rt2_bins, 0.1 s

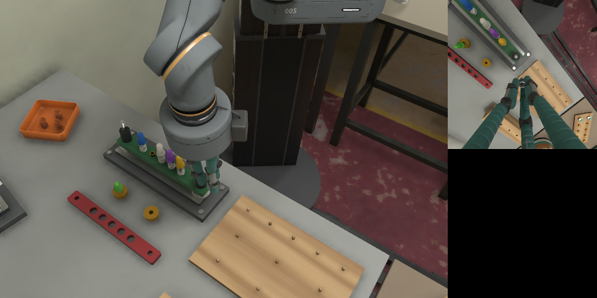R 521 -204 146, -9 8 -99, -78 61 12, 15. Base. Camera 940 -192 737, -64 2 -77, 3 100 0

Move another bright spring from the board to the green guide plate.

0 116 115 128 131 128 128 232 128 128 128
